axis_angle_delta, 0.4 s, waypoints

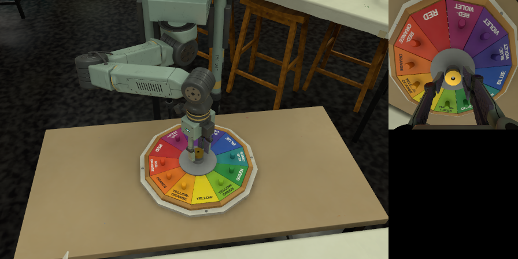R 639 129 69, 0 1 -100, -81 58 1, 41. Base. Camera 1287 205 830, -69 -9 -72, -14 99 0

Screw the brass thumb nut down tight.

position: 0.0 0.0 0.1; rotation: -0.02 -0.01 -1.00 7.2; gripper: 2.1
base: 0.0 0.0 0.0
